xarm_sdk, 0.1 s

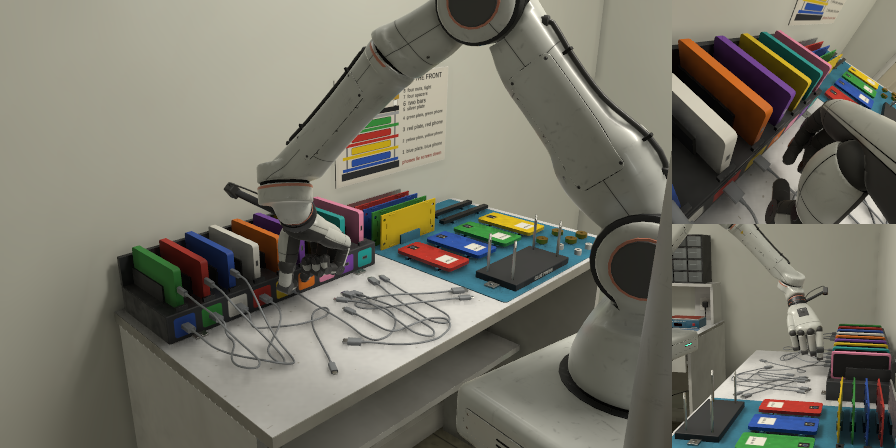R 659 144 47, 17 10 -98, 44 -90 -1, 10, tips 24 44 155, 25 90 157, 9 61 105, -14 57 93, -31 56 82. Base. Camera -317 684 572, 79 -51 -34, -55 -84 -2
arm.set_servo_cartesian([659.0, 143.9, 47.4, -179.3, -11.4, 26.3])
arm.set_gripper_position(65)
arm.move_thumb(23.8, 43.8, 154.6)
arm.move_index(24.6, 89.8, 156.9)
arm.move_middle(8.8, 61.3, 104.7)
arm.move_ring(-14.0, 57.4, 93.2)
arm.move_little(-30.5, 56.5, 82.3)
base.move(0.0, 0.0, 0.0)

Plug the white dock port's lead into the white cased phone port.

arm.set_servo_cartesian([643.7, 145.7, 51.1, -179.8, -10.4, 37.8])
arm.set_gripper_position(66)
arm.move_thumb(23.7, 43.9, 154.6)
arm.move_index(24.5, 89.2, 156.7)
arm.move_middle(8.6, 62.3, 104.8)
arm.move_ring(-14.0, 57.4, 93.3)
arm.move_little(-30.5, 56.5, 83.5)
base.move(0.1, 0.1, 0.0)
